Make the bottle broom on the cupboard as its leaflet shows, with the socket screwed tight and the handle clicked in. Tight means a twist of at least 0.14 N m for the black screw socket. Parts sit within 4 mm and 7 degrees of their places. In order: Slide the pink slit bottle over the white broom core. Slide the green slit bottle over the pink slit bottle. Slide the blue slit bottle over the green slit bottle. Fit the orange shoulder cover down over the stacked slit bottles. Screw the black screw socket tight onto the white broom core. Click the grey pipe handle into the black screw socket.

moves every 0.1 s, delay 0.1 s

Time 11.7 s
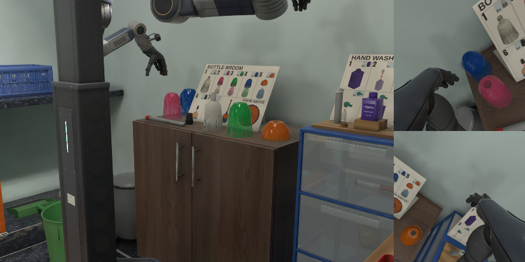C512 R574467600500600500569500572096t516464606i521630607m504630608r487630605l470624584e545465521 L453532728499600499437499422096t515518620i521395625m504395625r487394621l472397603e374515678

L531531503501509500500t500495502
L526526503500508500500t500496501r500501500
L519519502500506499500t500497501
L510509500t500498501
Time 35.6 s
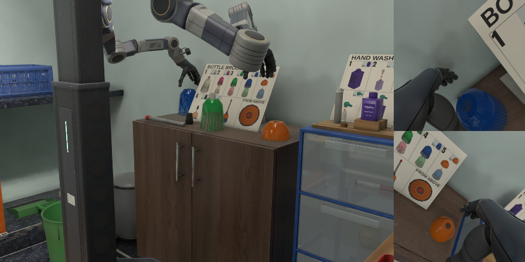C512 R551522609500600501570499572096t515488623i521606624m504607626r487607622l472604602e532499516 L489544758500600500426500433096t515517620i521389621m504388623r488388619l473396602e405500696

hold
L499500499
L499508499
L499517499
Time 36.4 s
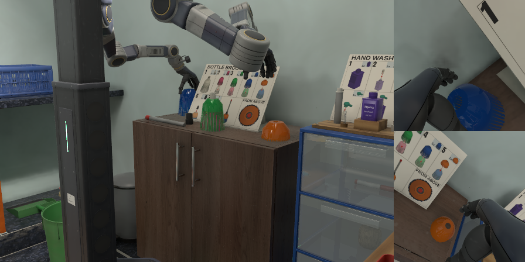C512 R552522609500600500570500572096t515488623i521606624m504607626r487607622l472604602e533499516 L489556758501600500426500432096t515517620i521389621m504388623r488388619l473396602e406505694

L499511499
hold
hold
hold
Lt500496502i500503502m500504502r500504502l499504502
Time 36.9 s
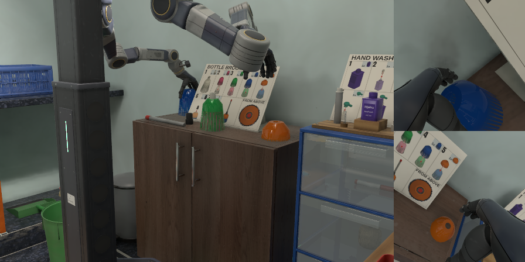C512 R552522609500600500570500572096t515488623i521606624m504607626r487607622l472604602e532499516 L488559758501600500426500432096t515517620i521389621m504388623r488388619l473396602e407506693

Lt500495503i500504503m500505503r500505503l499505503
Li500505503m500505503l500505503
Lt500495502i500506502m500505501r500505501l500505502
Lt500495502i500506502m500506500r500505500
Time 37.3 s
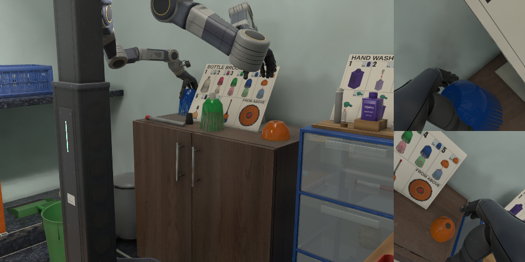C512 R552522609500600500570500572096t515488623i521606624m504607626r487607622l472604602e532499516 L488559758501600500426500432096t515513623i521394624m504393626r488393622l472402606e407506693

Li500503501r500505500
Lt500501500i500505501m500505500r500505500l500504502
Li500502500m500505500r500505500l500511502
Li500501500m500505500r500505500
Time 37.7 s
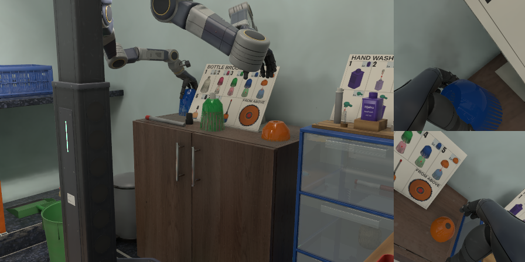C512 R552522609500600500570500572096t515488623i521606624m504607626r487607622l472604602e532499516 L489559758501600500426500432096t515512623i521399625m504400625r488400622l472407608e407506693

Lm500501500r500505500
Lt500494502i500503501l500489497
Lt500490503i500506501m500501500
Lt500487503i500507501m500503500l500490498
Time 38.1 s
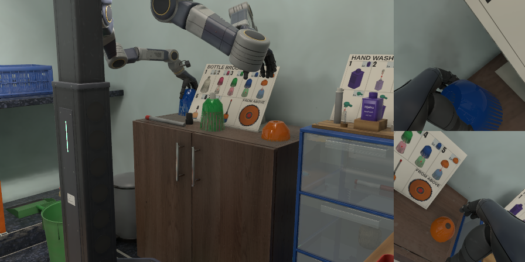C512 R552522609500600500570500572096t515488623i521606624m504607626r487607622l472604602e532499516 L488559758501600500426500432095t515510624i521400626m504401625r488405622l472407607e407506693

Lm500504500
Lt500489502i500507501m500507500r500502500l500502501
Lt499491502i500508501
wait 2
L499496499
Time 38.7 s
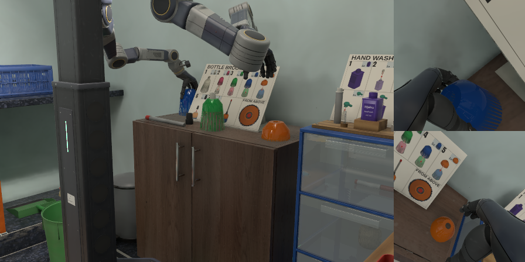C512 R552522609500600500570500572096t515488623i521606624m504607626r487607622l472604602e532499516 L489559758501600500426500432089t515507625i521403626m504403625r488407621l472407608e407506693

L500482499
L500465499e496487508
L499452499t500491502i500506501m500506500r500502500l500501500e495481511
L498447499e497478511
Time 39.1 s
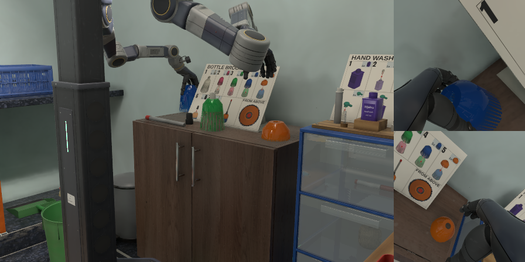C512 R552522609500600500570500572096t515488623i521606624m504607626r487607622l472604602e533499516 L489549758501600500426501432087t515506625i521404626m504404625r488407621l472407608e405501696

L499445499e500477511
L499445498e502476511
L498446493e500477509
L495447487e496479507
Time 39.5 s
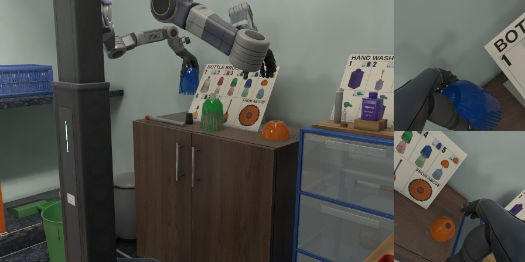C512 R552522609500600500570500572096t515488623i521606624m504607626r487607622l472604602e533499516 L488525757501600500426501432086t515505625i521404626m504404625r488408621l472408608e404492700

L491452477500501500500e491484505
L488457468500502500500e486489503
L485466461500502500500e484494501
R499499499 L484473456500502501500e483498499
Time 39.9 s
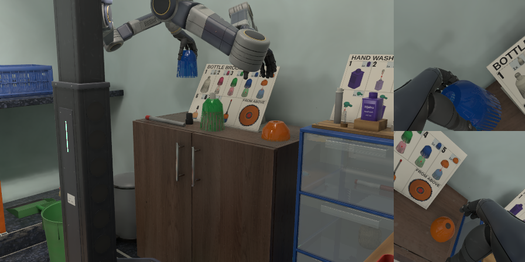C512 R552522609500600500570500572096t515488623i521606624m504607626r487607622l472604602e532499516 L485507749501600501425501433085t515505625i521405626m504405625r488409621l472408608e399487701

L483478452499503501500e483501498
L484481451499503500500t501493501e485501498
L487484449499503500500e490499499
L492487447499504500500
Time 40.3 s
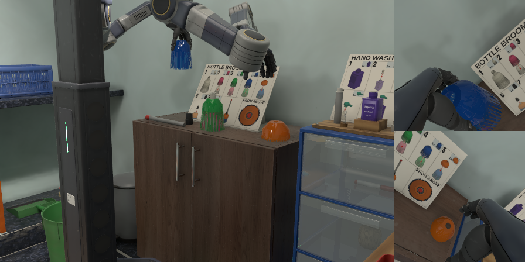C512 R551522609500600500570500572096t515488623i521606624m504607626r487607622l472604602e533499516 L478496726501600501423502436084t515504625i521405626m504405625r488409621l472408608e391487701

L499491446499505501500i500506500m500505500r500501500l500500501
L507496446499505501500
L516503448499506500500e518498503
L523508451499506500500t500491501r500502500l500502501
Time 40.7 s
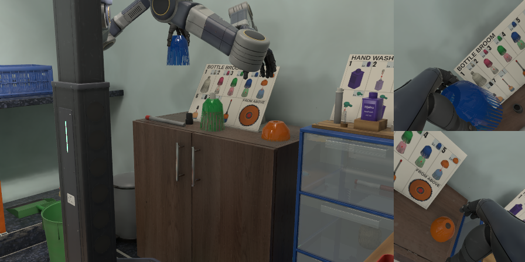C512 R551522609500600500570500572096t515488623i521606624m504607626r487607622l472604602e533499516 L478493703500600501419501442083t516504625i521407626m504407625r488410621l472408608e395486701

L528512455499506500500
L531516458500507500500
L533519461500507500500t499491501i500506500m500505500
L534519463499506500500e535503496
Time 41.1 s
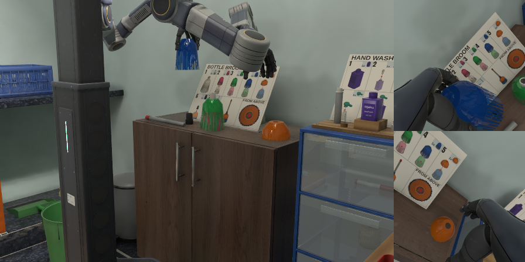C512 R552522609500600500570500572096t515488623i521606624m504607626r487607622l472604602e533499516 L491499684500600501413501450082t516504625i521407626m504407625r488411621l472409609e410488701

L535519463499506500500e536501494
L535519463500506499500e536503491
L534519464500506499500e535504489
L531519466500506499500e532505488
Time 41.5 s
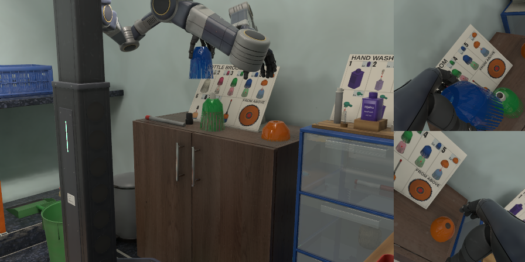C512 R552522609500600500570500572096t515488623i521606624m504607626r487607622l472604602e532499516 L507508668500600500409500458081t515504625i521408625m504407625r488411621l472410609e426488697

L521522477500504499500e519509490
L510522488500502499500
L502514496
hold
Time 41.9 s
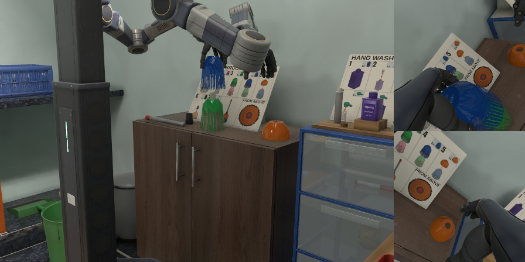C512 R552522609500600500570500572096t515488623i521606624m504607626r487607622l472604602e533499516 L515516659500600500407500463081t515504625i521408625m504407625r488411621l472410609e431491694

hold
Lt500490501i500506501m500505500r500502500l500501500
hold
hold
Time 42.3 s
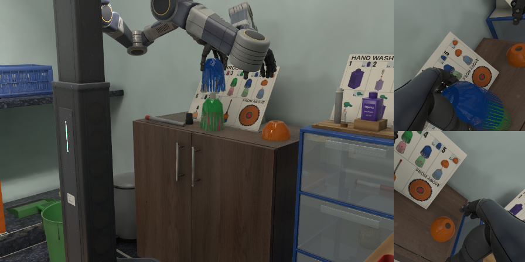C512 R552522609500600500570500572096t515488623i521606624m504607626r487607622l472604602e533499516 L515518659501600500407501463081t515504625i521408625m504408625r488412621l472411609e431492694

L498499501
hold
L498499500
hold
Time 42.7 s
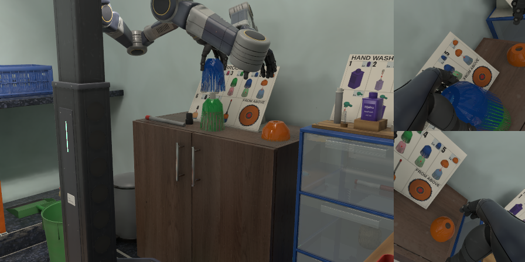C512 R552522609500600500570500572096t515488623i521606624m504607626r487607622l472604602e533499516 L515517659501600500407501463080t515504625i521408626m504408625r488412621l472411609e430492694

hold
L497514499502500500500
L497530499503500500500
L497539499503500500500e490518496
L498542500e489518495
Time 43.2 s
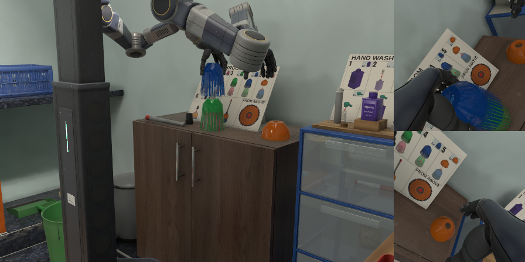C512 R552522609500600500570500572096t515488623i521606624m504607626r487607622l472604602e533499516 L515526659501600503407502463080t515504625i521408626m504408625r488412621l472411609e428498693

L498543500e488520494
L498542499e489520493
L498537500e490517493
L499531500e492513494
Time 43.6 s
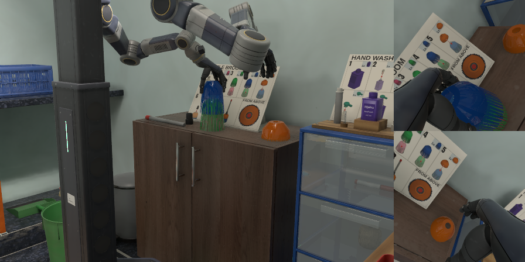C512 R552522609500600500570500572096t515488623i521606624m504607626r487607622l472604602e533499516 L515543659500600504407502463080t515503625i521408626m504408625r488412621l472411609e424504691

L499518499
L498506499
hold
hold
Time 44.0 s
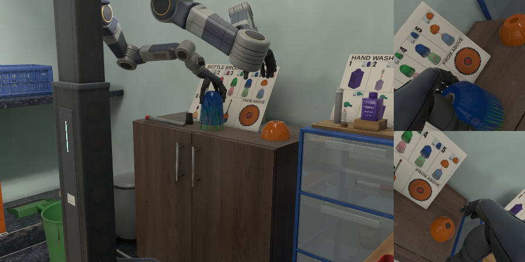C512 R552522609500600500570500572096t515488623i521606624m504607626r487607622l472604602e532499516 L515551659501600504407502463082t515505624i521408626m504408625r488412621l472411609e422508689

Lt500491501i500504500m500504500
Lt500496501i500502500m500501500
Lt500499500i500499500m500499500r500499500l500499500
Lt500500501i500498500m500498500r500498500
Lt500501500i500497500m500497500r500496500l500497499
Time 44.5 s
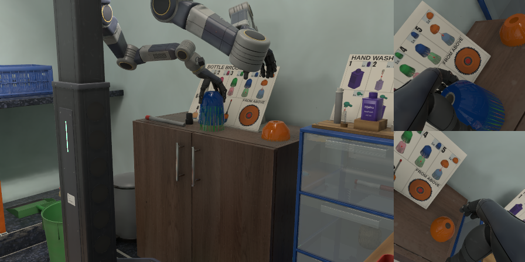C512 R552522609500600500570500572096t515488623i521606624m504607626r487607622l472604602e532499516 L515551659501600504407502463089t515509623i522405625m504405625r487410621l472409609e422508689

Lt500501500i500498500m500497500l500497499
Lr500497500l500497499
Li499500501
Lr500499500
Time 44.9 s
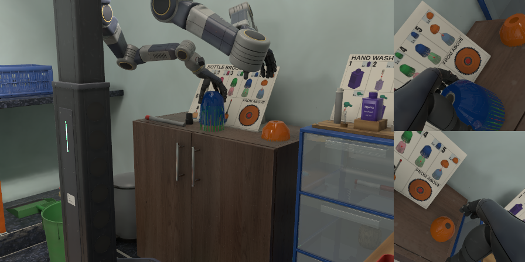C512 R552522609500600500570500572096t515488623i521606624m504607626r487607622l472604602e532499516 L515551659501600504407502463094t515511623i522402625m504402625r487407622l472406608e422508689

hold
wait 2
Lt499498500i500502500
hold
hold
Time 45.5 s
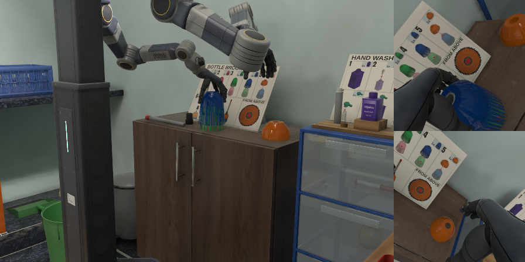C512 R552522609500600500570500572096t515488623i521606624m504607626r487607622l472604602e532499516 L515551659501600504407502463094t515511623i521402626m504402625r487407622l472406608e422508689

Lt500497501
hold
Lt501496501
Lt501496501
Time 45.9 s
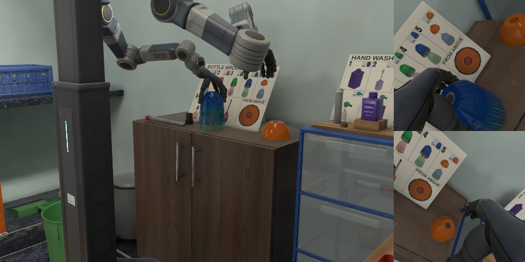C512 R552522609500600500570500572096t515488623i521606624m504607626r487607622l472604602e532499516 L515551659501600504407502463093t515510623i521402626m504402625r487407622l472406608e422508689

Li500502500
L499498500m500501500
L499497500
L499498501i500502501
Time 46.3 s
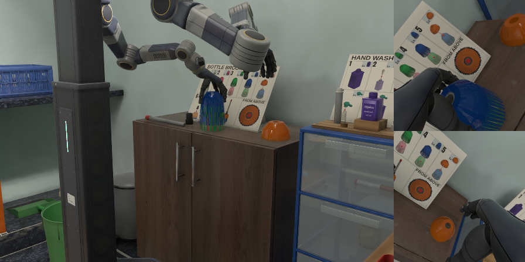C512 R552522609500600500570500572096t515488623i521606624m504607626r487607622l472604602e532499516 L515551659501600504407502463092t515509624i521402625m504402625r487407622l472406608e422508689

L499499502500500499500
L499499502
hold
L498502500i501503500
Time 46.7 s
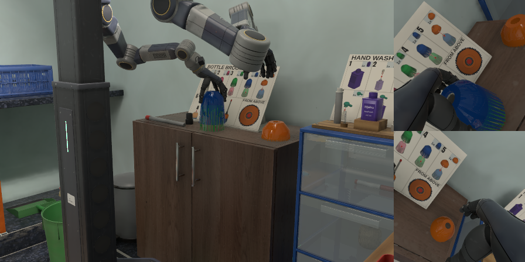C512 R552522609500600500570500572096t515488623i521606624m504607626r487607622l472604602e532499516 L515551660501600504407503463091t515508624i521402626m504402625r487407622l472406608e422508689

L498505500
L499505500
Li500502501
hold
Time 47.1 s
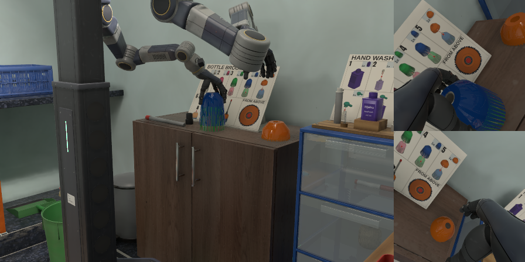C512 R552522609500600500570500572096t515488623i521606624m504607626r487607622l472604602e532499516 L515552660501600504407503463091t515508624i522403626m504402625r487407622l472406608e421508689

Lt500498500i499502501
hold
hold
L498505500
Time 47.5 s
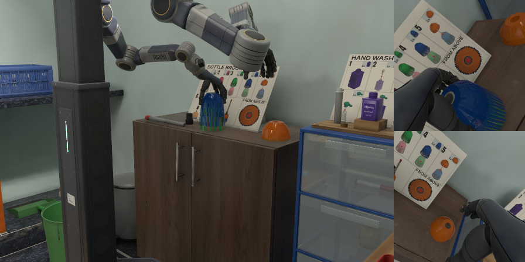C512 R552522609500600500570500572096t515488623i521606624m504607626r487607622l472604602e532499516 L515553660501600504407503463091t515508623i521403626m504402625r487407622l472406608e421508689

L498510500
L499511500i500502500
L499508499
L499504499
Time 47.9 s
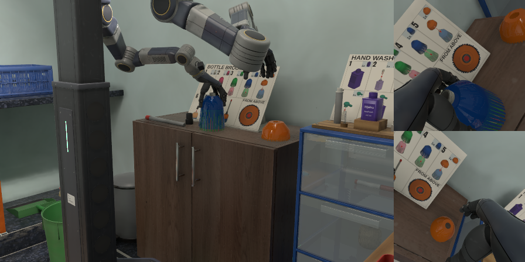C512 R552522609500600500570500572096t515488623i521606624m504607626r487607622l472604602e532499516 L515557660501600504407503463090t515508623i521403626m504402625r487407622l472406608e420510687

L499501500i500501500
hold
hold
R506512503t500495498i500505497m500505497r500506497l500505497 Lt500502500i500493499m500492500r500490500l500492496
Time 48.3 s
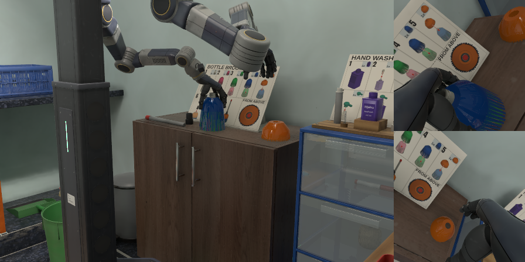C512 R552522609500600500570500572096t515488623i521606624m504607626r487607622l472604602e532499516 L515557660501600504407503463090t515508623i521403626m504402625r487407622l472406608e420511687

R514525507t500489494i500509494m500509494r500508495l500509494 L498497500t501507497i499485495m500486497r500481497l500485491
R519534509t500490495i500509495r500508495e496512505 L499484500t500508497i499486494r500484497
R521539510499499500500t500495497m500505497e497511506 L499469500i500493497l499490494e507485509
R522541510t501499499e497513509 L498457500t499504499l499494496e509480511
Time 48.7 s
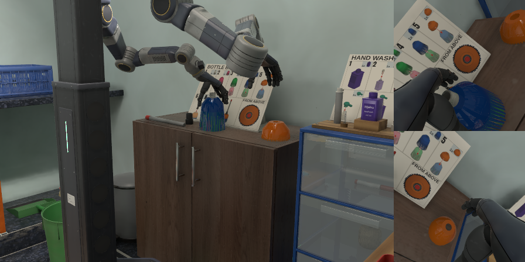C512 R560536612499600500569501572096t515478618i522615619m504615620r487615617l472613596e531504518 L515551660501600504407503463096t516515621i520389621m504389623r487389619l473394601e422508689

R522540511r500501499e497513510 L495452502e508480510
R522540511t499500500e498512512 L484458509500498500500e495484511
R522539510501499499500e500511513 L472468517499496500500e480490511
R519534509e501509512 L462480522499495501500e466496510
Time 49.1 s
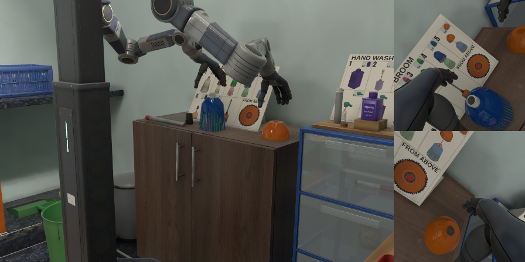C512 R570554617499600499568501573096t515479618i522616619m504616620r487616616l472613596e530509523 L509533664502600503408503460096t515517620i521389622m504388622r487389619l472392600e419501694

R513526507 L457487525499495501500e458500507
R507513504500500499500 L456490526499495500500e454501503
R502503501 L456491526499494500500e452501500
L456490526499494501500e453500497
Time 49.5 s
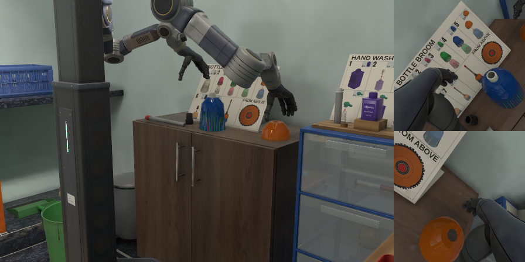C512 R574562619500600499568501573096t515479618i522616619m504616620r487616616l472613596e531511526 L490528675501600502412502453096t515517620i521389622m504388622r487389619l472392600e399501696

R499499499 L457490526499494501500e452499494
L457490526499494501500e453498490
L458490525499495501500e455498487
L464492522499496501500e462497487
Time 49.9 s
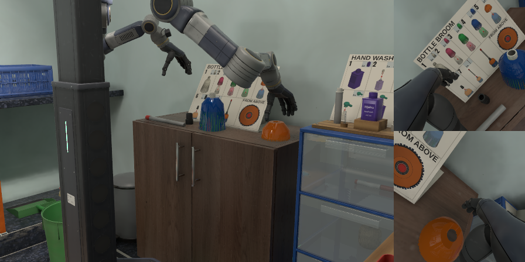C512 R574561619500600499568500573096t515479618i522616619m504616620r487616616l472613596e530511525 L474524685501600501416501446096t515517620i521389622m504388622r487389619l472392600e383501693

L472494517499496500500
L484496509
hold
hold
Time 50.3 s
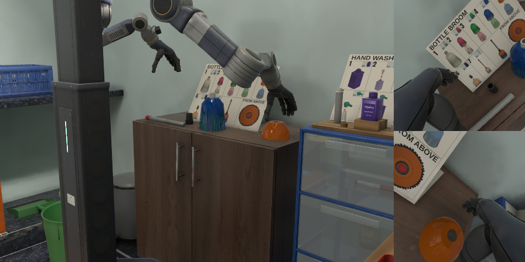C512 R574561619500600499568500573096t515479618i522616619m504616620r487616616l472613596e531511526 L464522691501600500418500443096t515517620i521389622m504388622r487389619l472392600e370501687

hold
hold
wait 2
R498499499
hold
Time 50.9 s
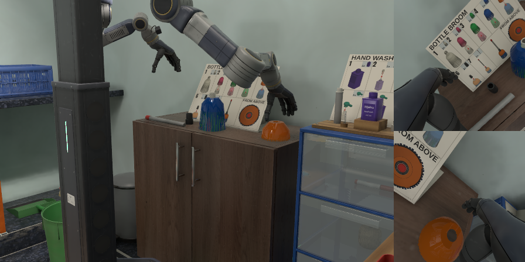C512 R574561619500600499568500573096t515479618i522616619m504616620r487616616l472613596e530511525 L464522691500600500418500443096t515517620i521389622m504388622r487389619l472392600e370501688

hold
hold
R499509500
R500519501
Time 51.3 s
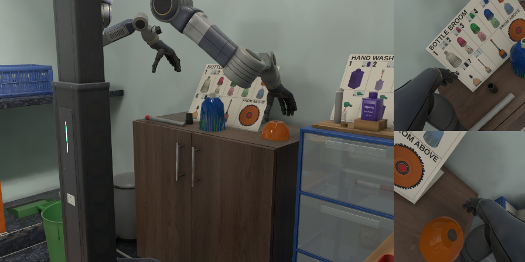C512 R574562619500600500568500573096t515479618i522616619m504616620r487616616l472613596e530511525 L464522691500600500418500443096t515517620i521389622m504388622r487389619l472392600e370501688

R500524501501499500500
R499524500
R499523499
R499520499
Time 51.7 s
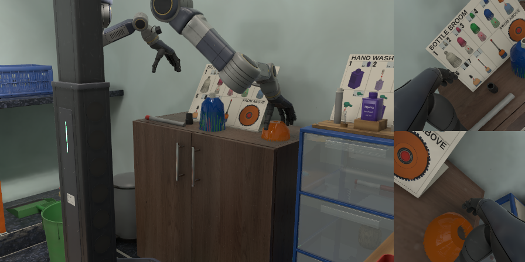C512 R574573620500600500568500574096t515479618i522616619m504616620r487616616l472613596e527516527 L464522691500600500418500443096t515517620i521389622m504388622r487389619l472392600e370501688

R499512499
hold
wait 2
Rt501505502i499494503m500495503r500496503l500495504
hold
